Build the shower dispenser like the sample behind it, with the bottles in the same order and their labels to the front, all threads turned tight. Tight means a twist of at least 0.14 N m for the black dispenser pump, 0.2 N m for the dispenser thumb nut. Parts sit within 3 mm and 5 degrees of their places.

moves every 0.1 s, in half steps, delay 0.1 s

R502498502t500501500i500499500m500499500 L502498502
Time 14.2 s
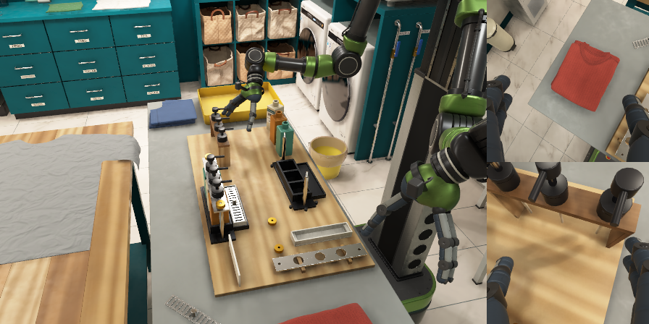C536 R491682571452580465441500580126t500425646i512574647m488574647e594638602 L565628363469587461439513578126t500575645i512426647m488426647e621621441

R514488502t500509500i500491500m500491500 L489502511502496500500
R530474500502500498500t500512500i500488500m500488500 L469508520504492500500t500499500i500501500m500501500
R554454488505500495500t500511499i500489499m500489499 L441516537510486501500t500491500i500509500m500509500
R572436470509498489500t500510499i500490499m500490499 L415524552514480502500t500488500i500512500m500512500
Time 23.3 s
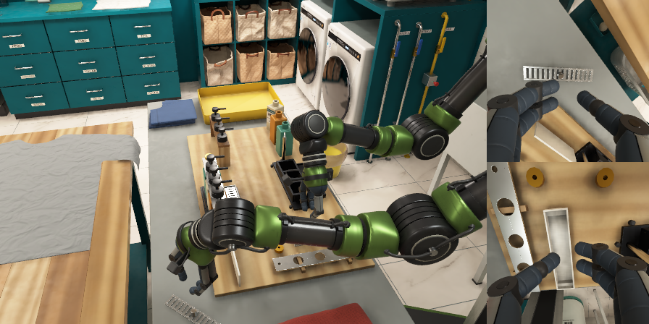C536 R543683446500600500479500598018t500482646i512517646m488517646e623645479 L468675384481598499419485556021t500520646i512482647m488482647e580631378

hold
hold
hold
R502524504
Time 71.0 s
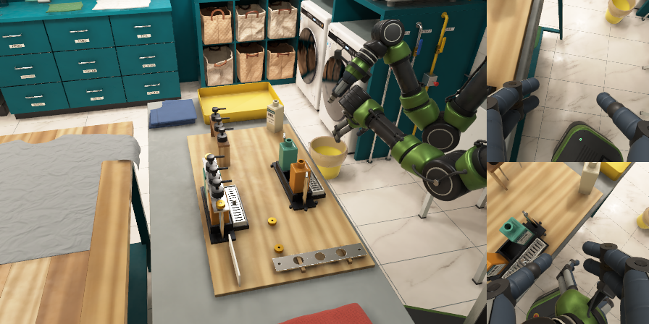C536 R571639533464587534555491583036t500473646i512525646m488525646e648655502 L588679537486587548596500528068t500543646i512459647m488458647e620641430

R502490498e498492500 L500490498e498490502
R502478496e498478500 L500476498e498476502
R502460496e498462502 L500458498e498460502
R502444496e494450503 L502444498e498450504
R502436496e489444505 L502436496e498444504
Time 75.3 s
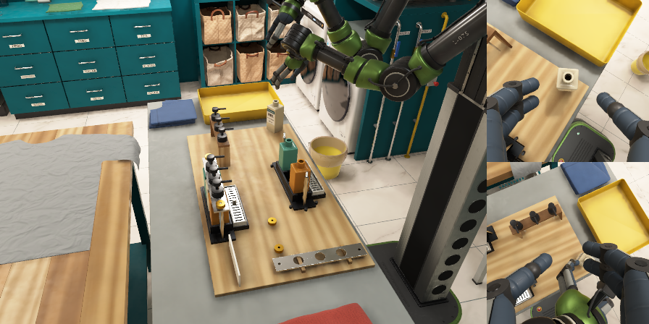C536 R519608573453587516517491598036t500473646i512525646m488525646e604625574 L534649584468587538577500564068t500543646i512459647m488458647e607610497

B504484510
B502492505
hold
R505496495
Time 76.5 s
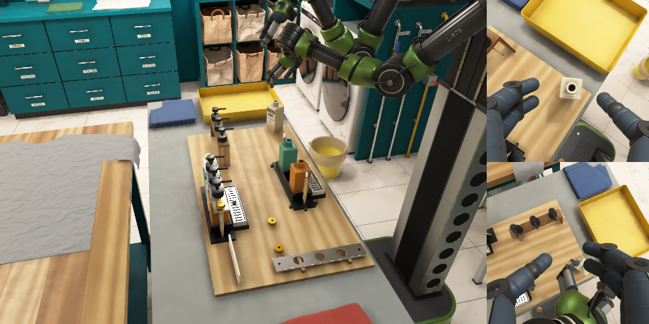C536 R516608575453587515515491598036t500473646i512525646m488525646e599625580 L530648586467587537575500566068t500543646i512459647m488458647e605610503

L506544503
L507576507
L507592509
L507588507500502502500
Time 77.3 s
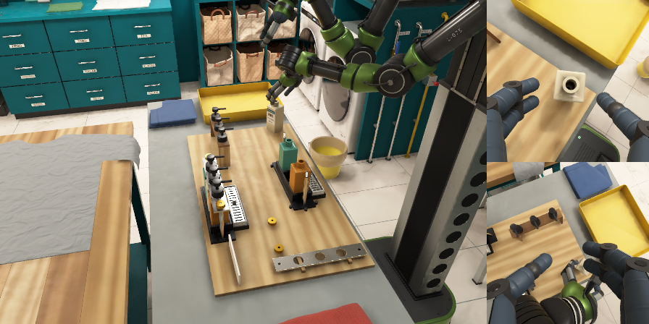C536 R516608575453587515515491598036t500473646i512525646m488525646e599625580 L531667588467587538576500566068t500543646i512459647m488458647e605610503

hold
hold
hold
L497520506
L495542511
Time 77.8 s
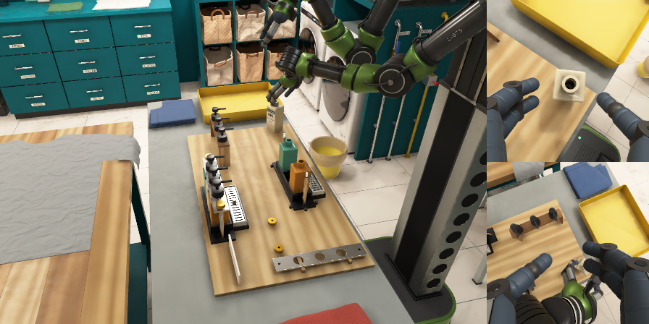C536 R516608575453587515515491598036t500473646i512525646m488525646e599625580 L531668588467587538576500565068t500543646i512459647m488458647e605610504

L492560517500502498500
L492566517t500496500i500504500m500504500
L492560513t500488500i500512500m500512500
L495550507t500488500i500512500m500512500
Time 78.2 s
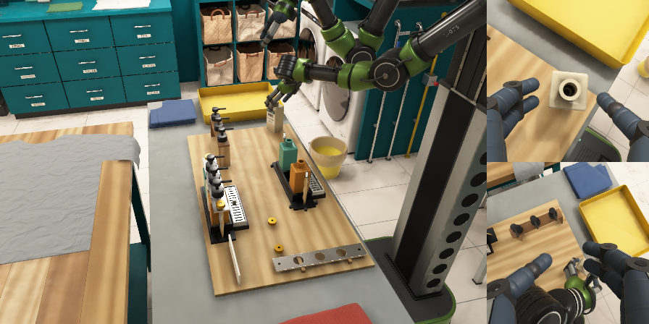C536 R516608575453587515515491598036t500473646i512525646m488525646e599625580 L530676591468587538576500565066t500543646i512459647m488459647e601606507

L498530502t500497500i500502500m500502500
L502514500t500487497i500510498m500510498
Lt500475492i500519495m500519495
Lt500468487i500526492m500526492
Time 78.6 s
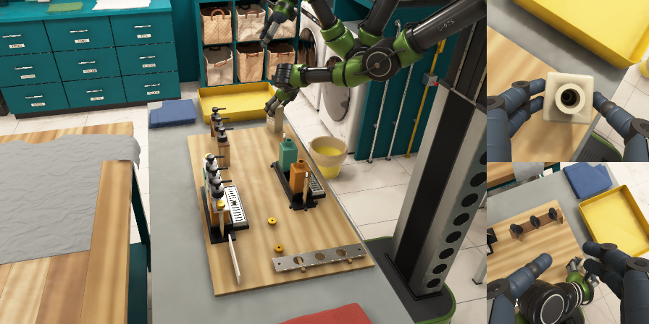C536 R516608575453587515515491598036t500473646i512525646m488525646e599625580 L529683592468587538576500565047t500532645i512468647m488468646e597601511

Lt500470489m500525493
Li500526492m500526492
L502494498t500472490m500526493
L502478498502502502500t500473490m500525493
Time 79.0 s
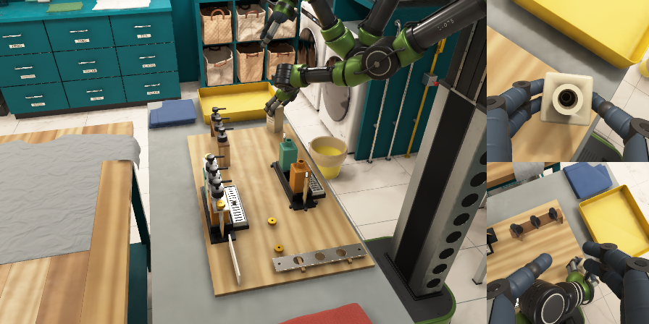C536 R516608575453587515515491598036t500473646i512525646m488525646e599625580 L529683592468587538576500565044t500530644i512469646m488469646e597600511

L498458496504506502500
L495450493505518507500i500525493
L489450491509530509500
L485458488508540513500
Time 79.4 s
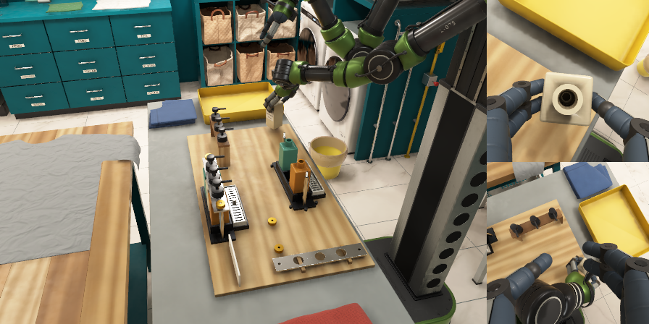C536 R516608575453587515515491598036t500473646i512525646m488525646e599625580 L528677592468585541580500560044t500530644i512469646m488469646e598602509

L483462488510544515500
L484466486510546519500
L484468484511546522500t500474491m500524493
L486468480511544524500
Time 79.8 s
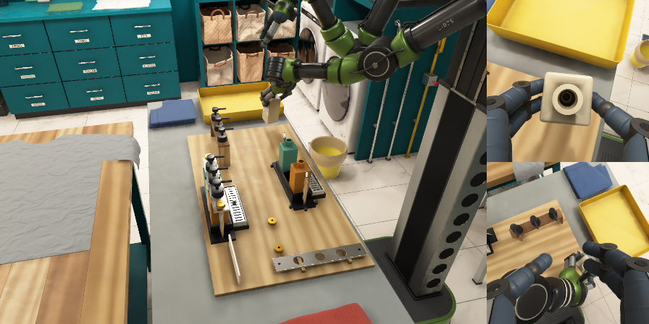C536 R516608575453587515515491598036t500473646i512525646m488525646e599625580 L525672590472580553592505540044t500530644i512469646m488469646e594600508

R504498498 L487468478511542526500
L487470474509542525500
L485470472509542527500
L484470468505542527500
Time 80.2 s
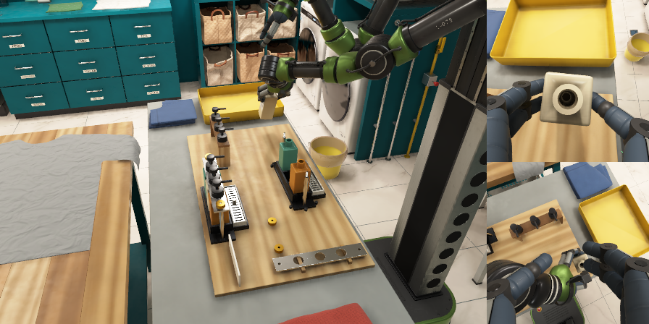C536 R516608575453587515515491598036t500473646i512525646m488525646e599625580 L522666587476572565597518515044t500530644i512469646m488469646e589597506

L482468466501542526500
L481466461495544524500
L481466457491544521500
L481466455489544521500
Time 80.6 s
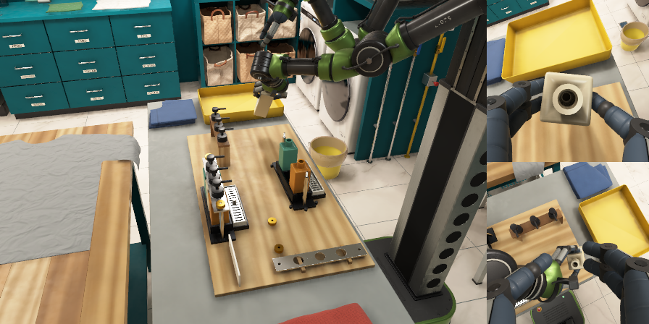C536 R516608575453587515515491598036t500473646i512525646m488525646e599625580 L519662582482570569595530495044t500530644i512469646m488469646e587595505

L484470452487544521500
L484470450485544520500
L486472446483544520500
L487472444484544518500
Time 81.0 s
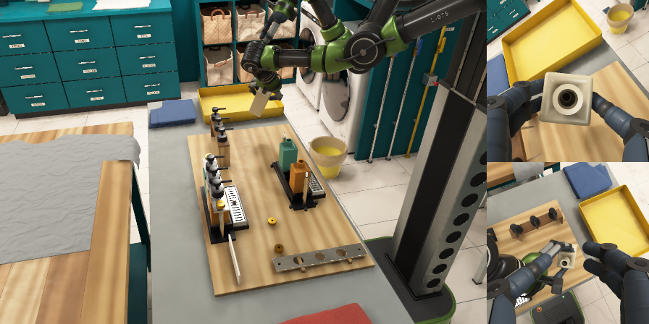C536 R516608575453587515515491598036t500473646i512525646m488525646e599625580 L515657574492573568585540466044t500530644i512469646m488469646e581588504

L487474442482544518500
L487474440480544516500
L489476440478544515500
L489478438478542515500
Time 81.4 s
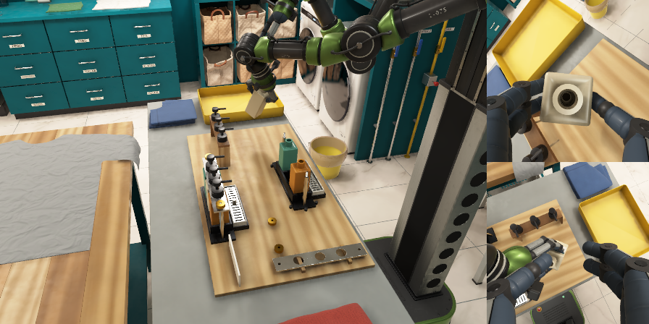C536 R516608575453587515515491598036t500473646i512525646m488525646e600625580 L513654565501579561570543443044t500530644i512469646m488469646e577583504

L491480439478542513500
L494482437476544513500
L496482435476544511500
L496486435475544509500
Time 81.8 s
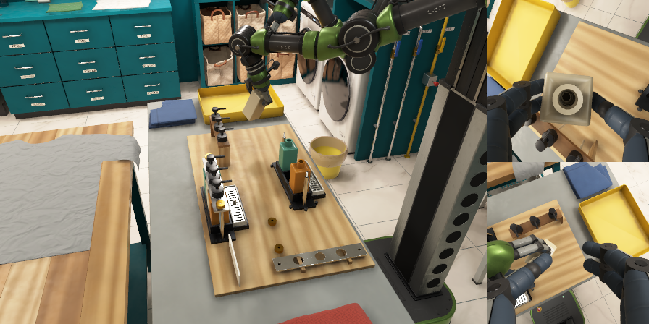C536 R516608575453587515515491598036t500473646i512525646m488525646e600625580 L511651555508587549550539423044t500530644i512469646m488469646e576581504

L496486435475544507500
L498490435475544505500
L500492436475544505500
L504494436475544505500
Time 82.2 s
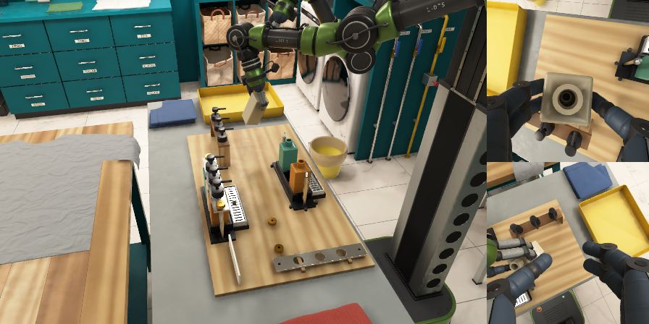C536 R516608575453587515515491598036t500473646i512525646m488525646e600625580 L510650544515593535528529409044t500530644i512469646m488469646e574578505

L504494436475544503500
L506496436475544503500
L506498436476544501500
L508502436476544501500
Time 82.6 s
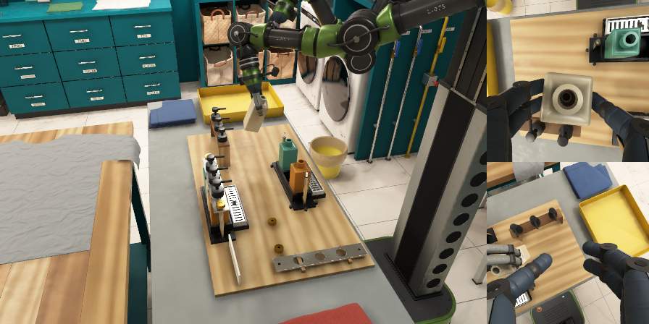C536 R516608575453587515515491598036t500473646i512525646m488525646e600625580 L510650535519596520507519402044t500530644i512469646m488469646e576580505

L510504437478546499500
L511506439478546499500
L511508441478546497500
L513510443478546495500
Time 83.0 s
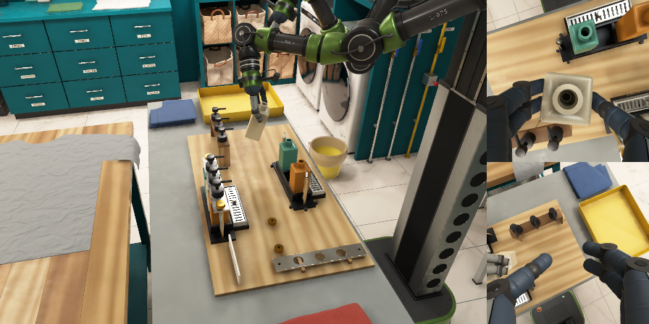C536 R516608575453587515515491598036t500473646i512525646m488525646e600625580 L511651525522597502482506402044t500530644i512469646m488469646e579586504

L515512445481546494500
L516516448481546492500
L516518450483546492500
L518520452483546490500
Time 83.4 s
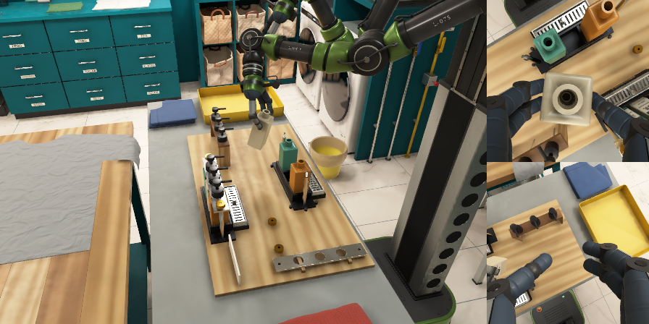C536 R516608575453587515515491598036t500473646i512525646m488525646e599625580 L513653516525596486458497409044t500530644i512469646m488469646e584593502

L517522456485548490500
L519524460485548488500
L521526462488548486500
L520526466488546486500
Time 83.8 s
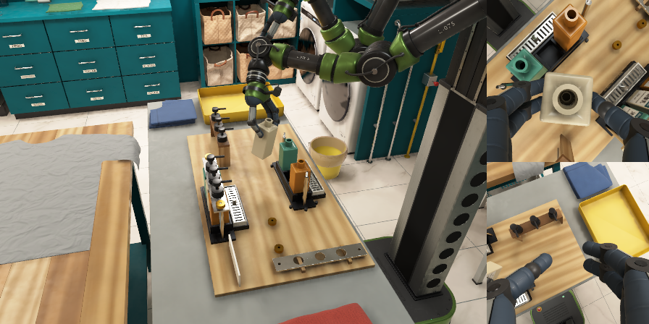C536 R516608575453587515515491598036t500473646i512525646m488525646e599625580 L515657509525592471435494424044t500530644i512469646m488469646e589600500

L522528470490548487500
L521528474491548489500
L523530477493548489500
L523530481495548491500
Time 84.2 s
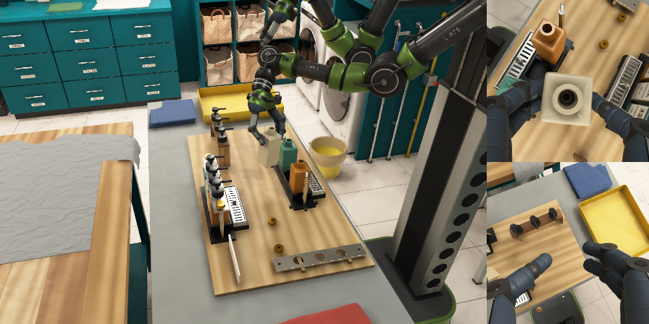C536 R516608575453587515515491598036t500473646i512525646m488525646e599625580 L518661504522589460417495444044t500530644i512469646m488469646e596607497

L524532485497550492500
L533534490497548494500
L547536496498542496500
L566530504498530498500
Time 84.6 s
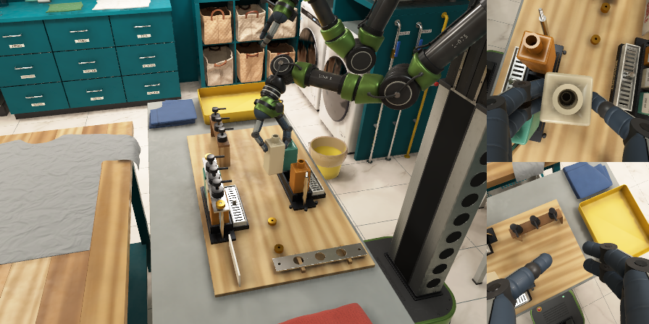C536 R516608575453587515515491598036t500473646i512525646m488525646e599625580 L521667502515587453405499469044t500530644i512469646m488469646e605614494

L579522510
L581514514t500475492i500525492
L569508512
L547504508
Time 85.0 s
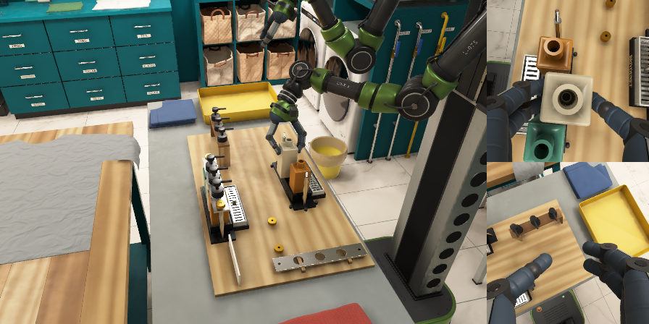C536 R516608575453587515515491598036t500473646i512525646m488525646e599625580 L533671503510587451402499478044t500530644i512469646m488469646e617620490

hold
hold
L504500498500500498500
hold
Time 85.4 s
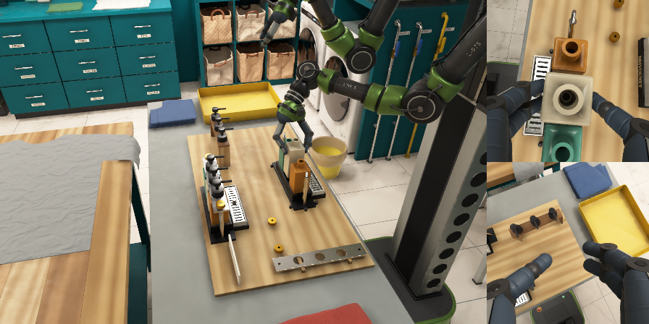C536 R516608575453587515515491598036t500473646i512525646m488525646e599625580 L537671504510586451402499478044t500530644i512469646m488469646e621622488

hold
L504508498502498498500
L504520498504498497500
L504532497
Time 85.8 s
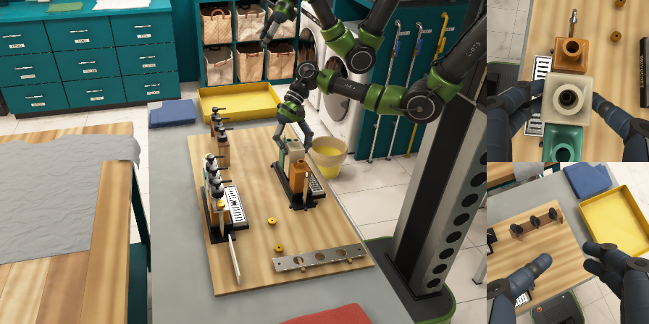C536 R516608575453587515515491598036t500473646i512525646m488525646e599625580 L537672504511587451402500478044t500530644i512469646m488469646e621622488

L502538498
L502538498
L502534498
L504524498
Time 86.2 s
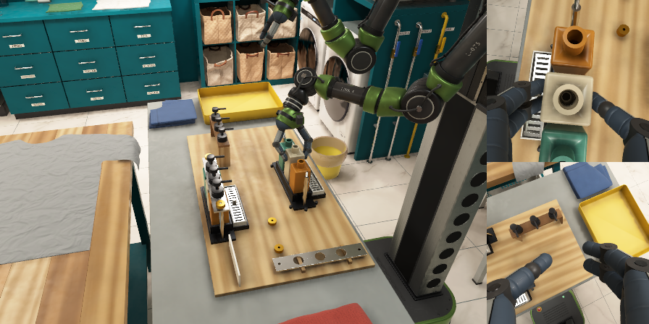C536 R516608575453587515515491598036t500473646i512525646m488525646e599625580 L537678504513587452403502478044t500530644i512469646m488469646e621622488

hold
hold
hold
hold
L502500498t500481495i500519495m500519495
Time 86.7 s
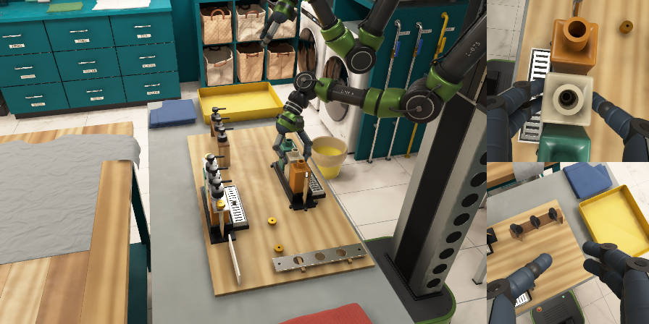C536 R516608575453587515515491598036t500473646i512525646m488525646e599625580 L537681504512587453403502478044t500530644i512469646m488469646e620622489

Lt500493499i500506499m500506499
L502502498t500501500i500499500m500499500
Lt500502500i500498500m500498500
Lt500502500i500497500m500497500
Lt500503500i500496500m500496500
Lt500507500i500494500m500494500
L502494500
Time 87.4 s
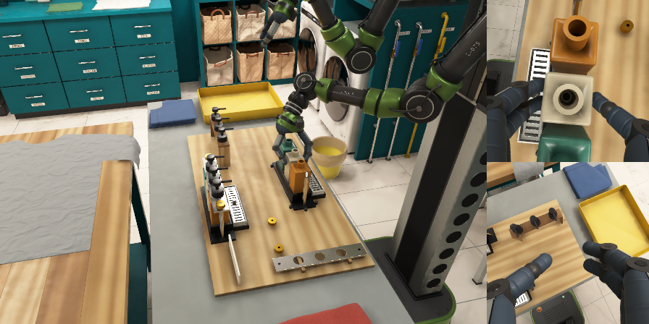C536 R516608575453587515515491598036t500473646i512525646m488525646e599625580 L537681504513587452403502478051t500534645i512466646m488466646e620622489

L502474504
L505450507502498502500
L525428497503490506500
L549416480505482511500t500499500i500501500m500501500
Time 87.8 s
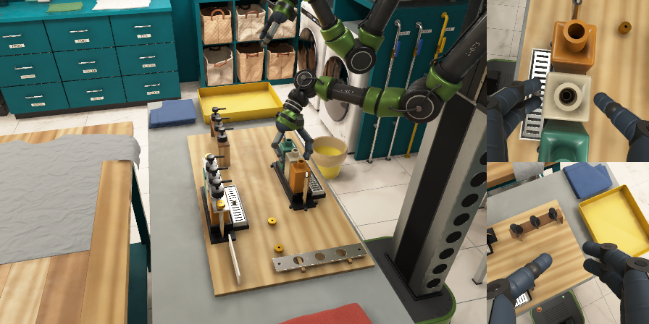C536 R516608575453587515515491598036t500473646i512525646m488525646e599625580 L537678505512587453403502477061t500540645i512461646m488461646e621622489

L562424455506472515500t500495500i500504500m500504500
L564440435508464517500t500498500i500502500m500502500
L558458422510458517500t500494500i500505500m500505500
L549472415510454517500t500501500i500499500m500499500
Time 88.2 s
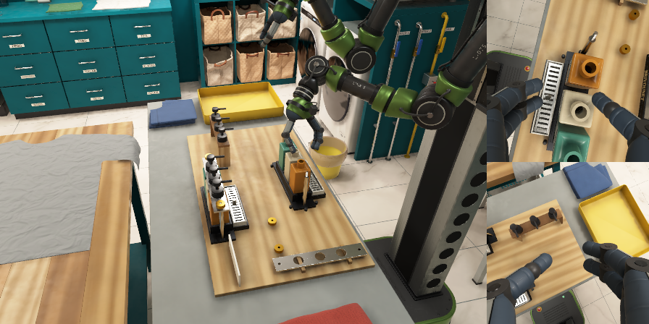C536 R516608575453587515515491598036t500473646i512525646m488525646e599625580 L545666500511590458406496465056t500537645i512463646m488463646e628625484

L541482414510454517500i500499500m500499500
L537488414510454517500
L533494413508454517500
L529496411508454517500
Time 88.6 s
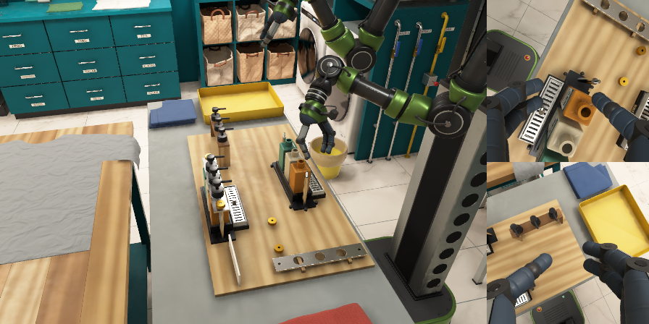C536 R516608575453587515515491598036t500473646i512525646m488525646e599625580 L552662487512593467419490443057t500537645i512464646m488463646e636627477

L525500410508454517500
L523504408510452517500
L519508408510452517500
L515512407510452515500
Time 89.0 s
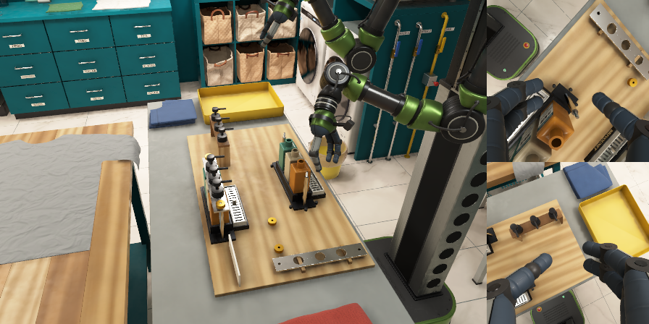C536 R516608575453587515515491598036t500473646i512525646m488525646e599625580 L556662472511596475438487423057t500538645i512463646m488463646e641628473

L511514407508454515500
L509516408508454513500
L505520406508454513500
L503522406510452513500
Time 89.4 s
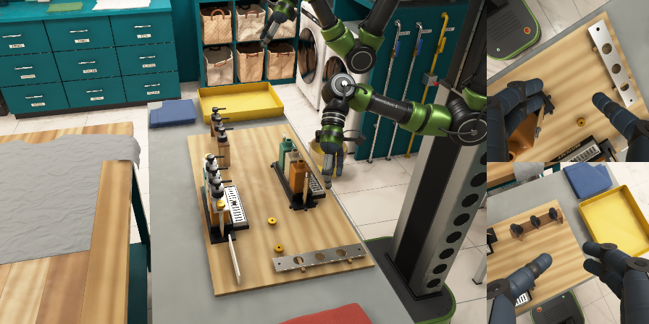C536 R516608575453587515515491598036t500473646i512525646m488525646e599625580 L557665458508598483461487409057t500538645i512463646m488463646e644628471

L497526405510452513500
L493530405510452513500
L488538404511452511500
L482546403511452511500
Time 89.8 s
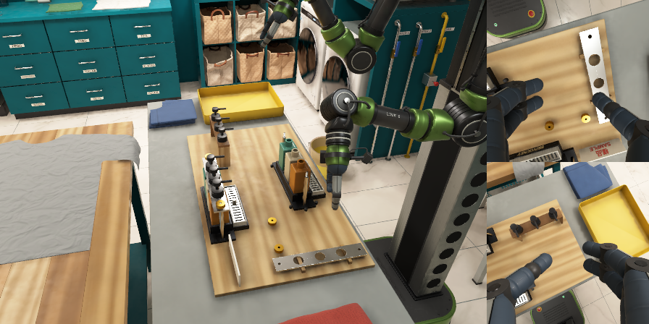C536 R516608575453587515515491598036t500473646i512525646m488525646e599625580 L557669443505600491487492401057t500538645i512463646m488463646e642628469

L471558408509456509500
L462566415509460507500
L462564435507470505500
L465554457504480502500
